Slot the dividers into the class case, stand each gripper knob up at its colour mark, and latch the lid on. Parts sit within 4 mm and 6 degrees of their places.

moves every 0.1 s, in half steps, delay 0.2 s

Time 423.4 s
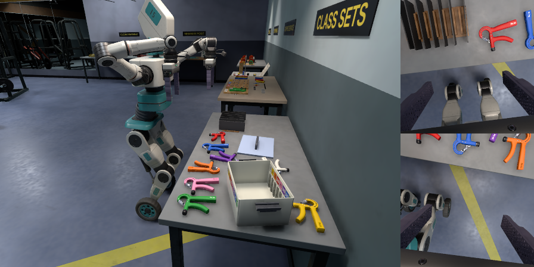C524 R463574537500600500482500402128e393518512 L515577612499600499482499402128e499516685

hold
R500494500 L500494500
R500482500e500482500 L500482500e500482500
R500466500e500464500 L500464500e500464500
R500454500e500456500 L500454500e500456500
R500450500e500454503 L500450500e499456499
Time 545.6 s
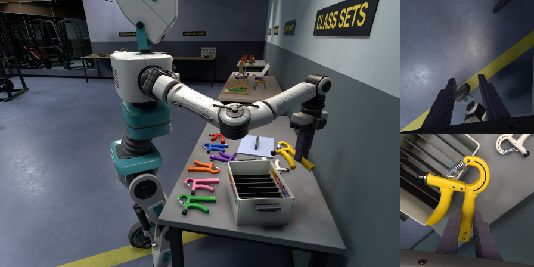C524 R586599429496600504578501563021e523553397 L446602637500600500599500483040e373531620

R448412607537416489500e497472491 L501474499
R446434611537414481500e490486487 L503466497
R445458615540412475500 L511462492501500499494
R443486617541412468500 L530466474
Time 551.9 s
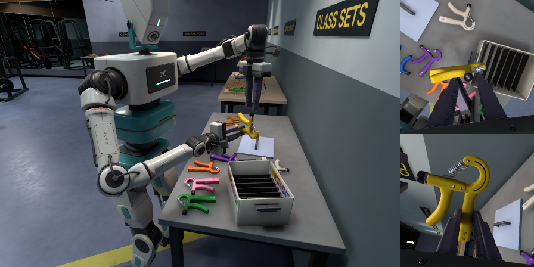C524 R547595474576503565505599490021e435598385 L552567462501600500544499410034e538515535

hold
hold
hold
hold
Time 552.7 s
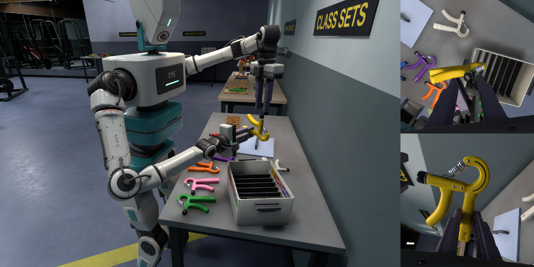C524 R554595471575503566505599490021e444597381 L559567459500600500544500410034e547515531

L501504499
L501510499500498500500
L501526499
L501538499
L500542500
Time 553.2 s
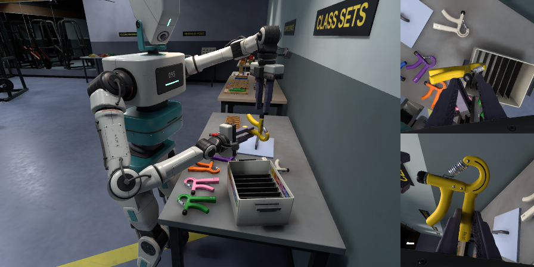C524 R554595471575503566504599490021e444597381 L559569458500600500545500411034e547516531

L499540501
L500528500
L500514500
L500506500
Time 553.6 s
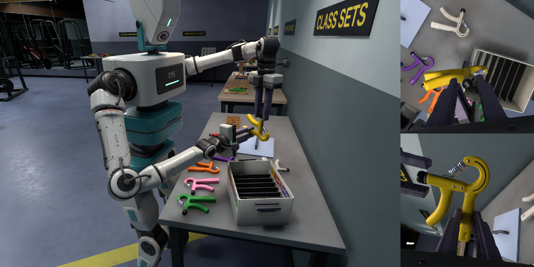C524 R554595471575503566504599490021e444597381 L559578459500600500545500411034e548520532

hold
hold
L500498500499500499466
hold
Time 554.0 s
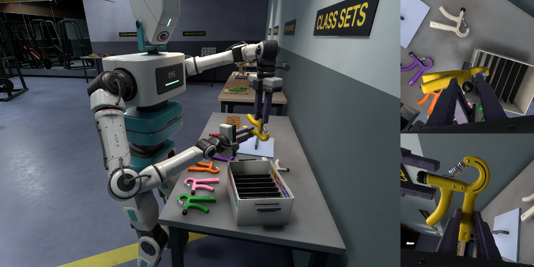C524 R554595471575503566504599490021e444597381 L559579459500600500545500411034e548521532

L500500500
hold
hold
hold
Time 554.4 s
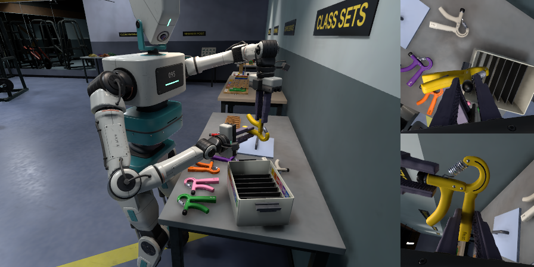C524 R554595471575503566505599490021e444597381 L560579458501600499545499411018e548521533

hold
hold
R500500500500500500513
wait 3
R500500500
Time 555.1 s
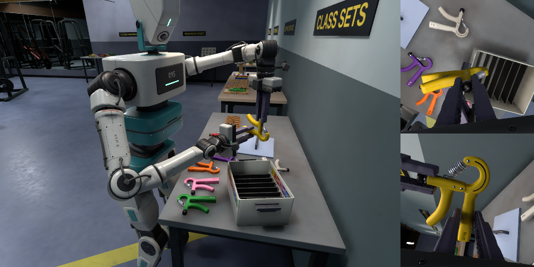C524 R554595471575503566505599490034e444597381 L559579459501600499545499411018e548521533

hold
R497500497
R492500494
R480500486
R465498470
R454498458 L500502497500496500500
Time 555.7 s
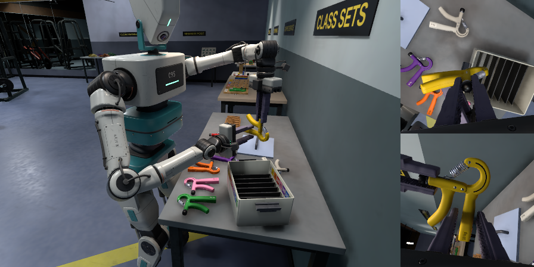C524 R554595470575503566504599490034e443597380 L559580459501600499545499411018e548521533

R450500454497500500500 L499506493500488500500
R453502448487500504500 L499516484501470501500
R460506441472498511500 L498530472500442503500
R466510433457494516500 L495544460500420500500
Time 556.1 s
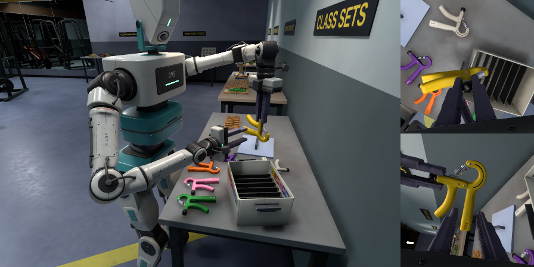C524 R543595460576505565504599488034e431589369 L559581457501600499551499414017e548521531

R463516422445492520500 L495552455500408500500
R460518413439488523500 L495550455500408500500
R457516410437484525500 L495546460500414500500
R453514409437480527500 L496534467499432499500e493504467
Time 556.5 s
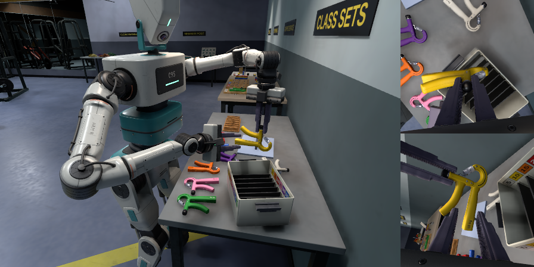C524 R534597444570538561492588454034e428566355 L558591448499600500592501460017e548525521

R450514409439478529500 L497520480499460499500e496502482
R449512410442474532500 L500508492500482500500e497500491
R448512409444472535500 L500502497e499500496
R446510407447470535500 L500500500500498500500
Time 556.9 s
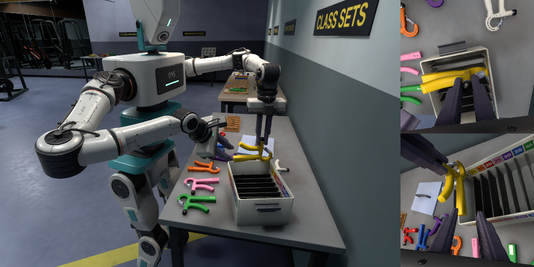C524 R523600424550575543487556418034e429552351 L558597442500600500600500502017e547526516

R443508407450468537500
R446506413454468539500
R452504422460470536500 L500498500
R464502440471478528500
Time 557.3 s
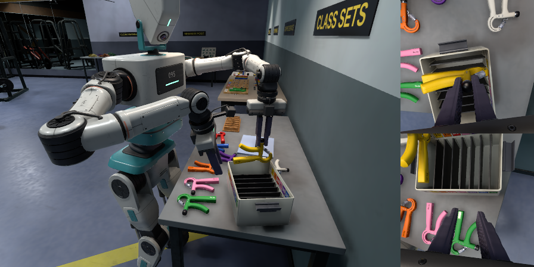C524 R511602403520597517499518402034e436546351 L558598442500600500600500504017e547526516

R481500466484486518500
R492500486493494510500
R499500496496498504500
hold
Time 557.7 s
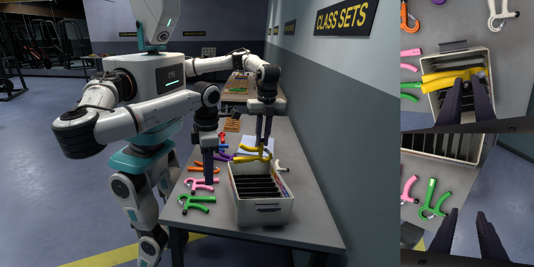C524 R504602392501600501511501401034e441544352 L558597442500600500600500504017e547526516

hold
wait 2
R500502503
hold
hold
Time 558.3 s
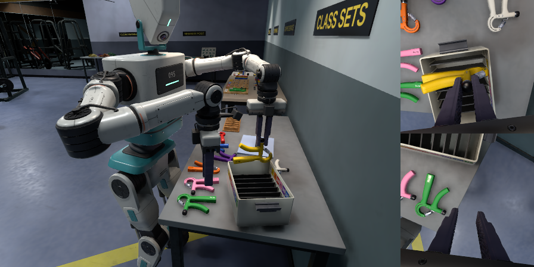C524 R504602392499600500512500401034e441544352 L558597442500600500600500504017e547526516

hold
L500502500500502500500
L500508500
L499520499499502501500
L499532499
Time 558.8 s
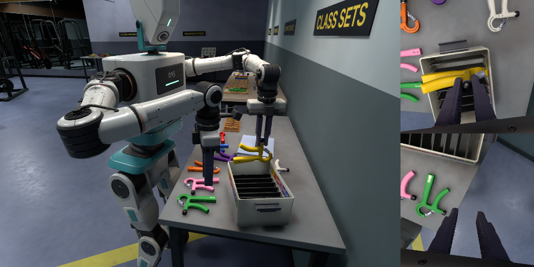C524 R504603392500600500512500401034e441544352 L558598442500600500600500503017e547527516

L500544500
L500550500
L500552500
L500552500
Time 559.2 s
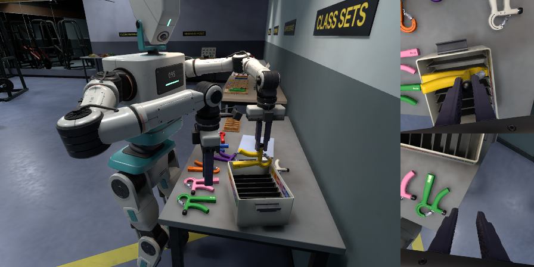C524 R504603392500600500512500401034e441544352 L558605442499600500600501502017e547530516

L500554500
L500552500
L500550500
L500550500
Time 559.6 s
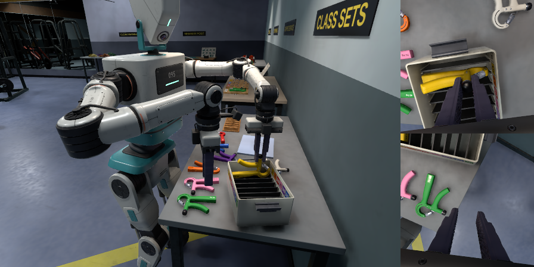C524 R504603392500600500512500401034e441544352 L558617442499600500600501502017e547536515

L500546500
L500536500
L500522500
L500510500500500500517
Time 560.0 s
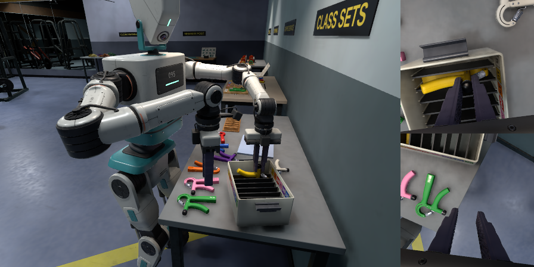C524 R504603392500600500512500401034e441544352 L557629442499600500600501502017e547543514

hold
hold
hold
hold
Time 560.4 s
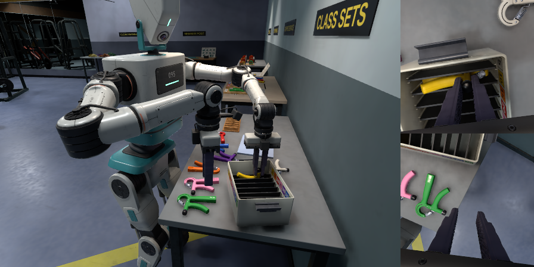C524 R504603392500600500512500401034e441544352 L558631442499600500600501502017e547544514

L500502500
hold
hold
hold
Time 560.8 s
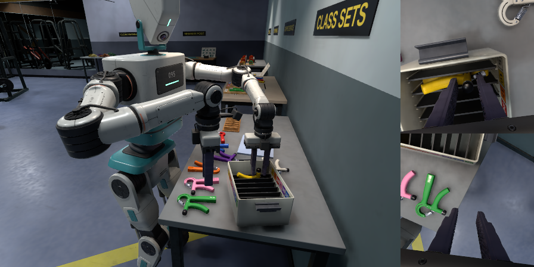C524 R504603392500600500512500401034e441544352 L558631442499600500600501502034e547544514

hold
L500488500
L500472500
L501442501
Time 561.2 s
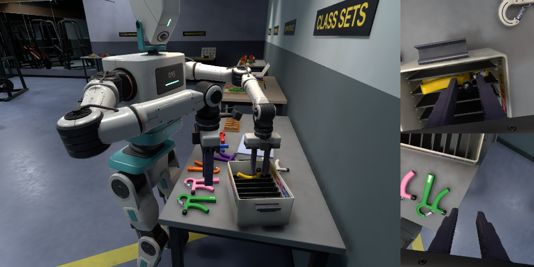C524 R504603392500600500512500401034e441544352 L558631442499600500600501502034e547544514

L501418504
L507422516
L516448534500498500500
L532494561500496500500
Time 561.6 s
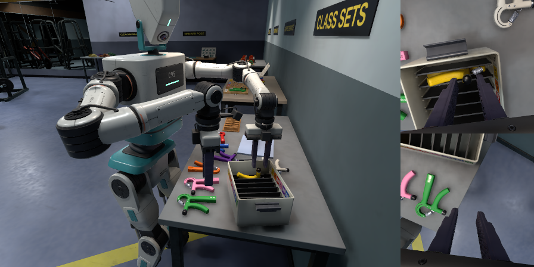C524 R504603392500600500512500401034e441544352 L558617443500600499600500502034e548536517

L543538584501496501500
L550562597501496501500
L552564600500494500500
L551566601500494500500e500522575
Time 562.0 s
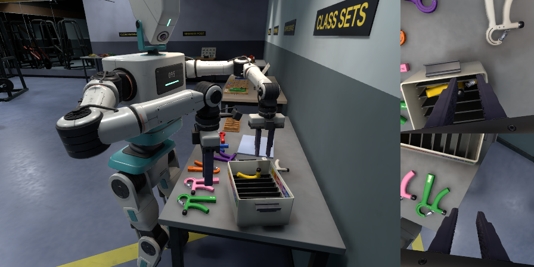C524 R504603392500600500512500401034e441544352 L566619458499600500600501505034e551538532

Re499492499 L550564600501496499500
L545558593501496499500
L540550578500496500500
L526536553
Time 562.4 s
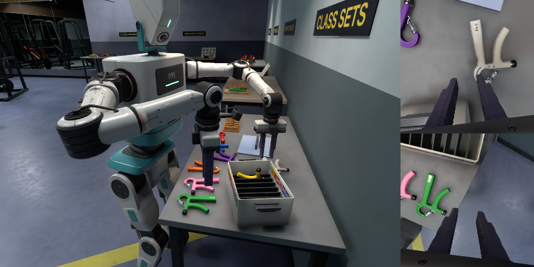C524 R504602392500600500512500401034e441543352 L577633480500600500600500509034e550543548

L515518527501498499500
L507506510
hold
hold
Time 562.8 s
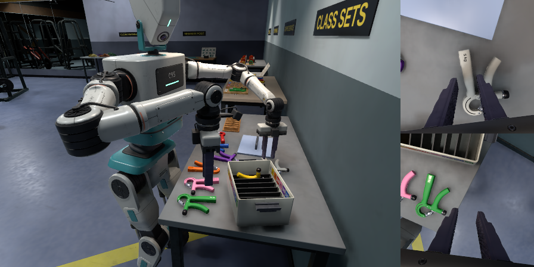C524 R504603392500600500512500401034e441543352 L582639490500600500599500511034e549545552

L500504500
L500510500
L499524501500498500500
L499536501
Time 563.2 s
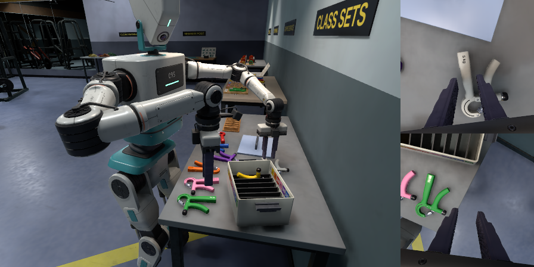C524 R504603392500600500512500401034e441543352 L582640490500600500599500511034e549545552

L501540501
L501538499
L500526500
L500512500
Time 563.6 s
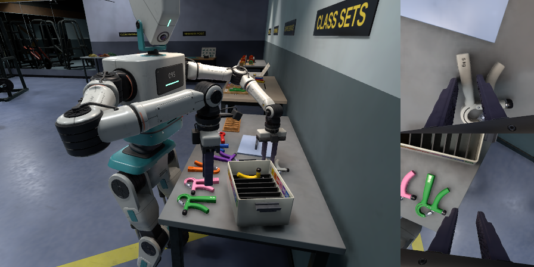C524 R504603392500600500512500401034e441543352 L582649490500600500599500512034e549550550

L500504500
L500502500
L500500500500500500466
L500500500
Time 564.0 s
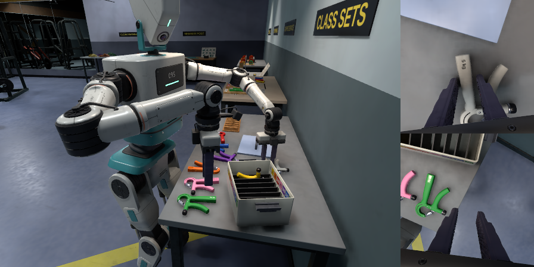C524 R504603392500600500512500401034e441543352 L582651490500600500599500512034e549551549

hold
hold
hold
hold
hold
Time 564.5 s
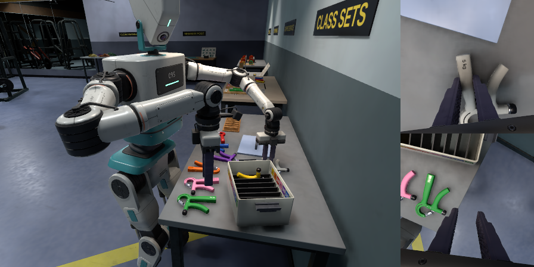C524 R504603392500600500512500401034e441543352 L582651490500600500599500512021e549551549

hold
R498498507500506500500 L500490500
R501496518500516500500 L499474499499498501500
R504488541500538500500 L497440497497494503500
R505482565500558500500 L490412496496484504500
R507476582501574499500 L478402488489460511500
